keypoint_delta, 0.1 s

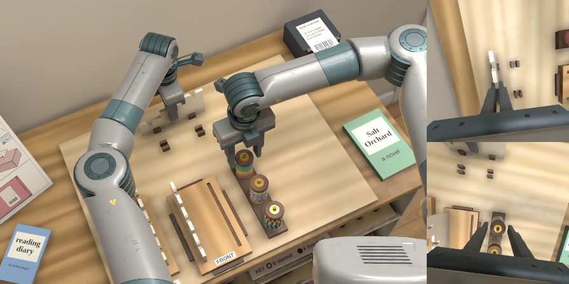R 15 1171 624, 0 100 0, 91 0 42, 56. L -168 1219 781, 0 100 0, 42 0 -91, 8. Base. Camera 1279, -4 87 49, 100 5 0

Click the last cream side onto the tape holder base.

R506478504 L501478497498501507503501493 B500500500
